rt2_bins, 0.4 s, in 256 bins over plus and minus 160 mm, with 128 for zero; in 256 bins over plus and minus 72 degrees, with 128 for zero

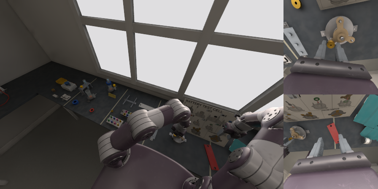R 460 -374 225, -1 0 -100, 10 -100 0, 50. L 398 -97 84, 0 1 -100, -34 -94 0, 31. Base. Camera 15 30 913, 60 28 -75, 42 -91 0

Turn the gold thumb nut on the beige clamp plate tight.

0 128 128 128 128 128 128 119 127 128 129 128 127 202 167 128 128 128
